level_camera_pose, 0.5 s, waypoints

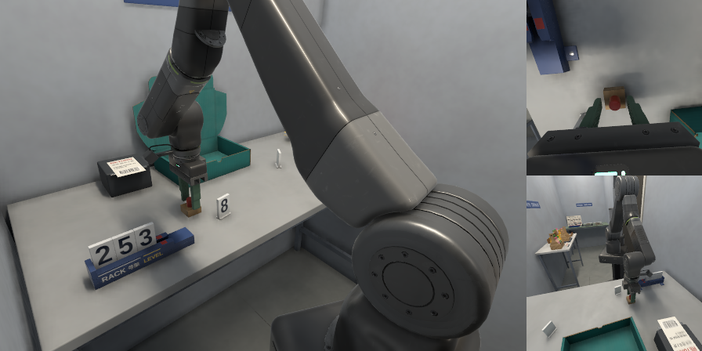R -178 411 665, 0 100 0, -67 0 74, 45. Camera 448, 2 45 89, 100 -4 0
R456603416500600500433500574045

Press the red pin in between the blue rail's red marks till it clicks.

R456603416500600500433500574000
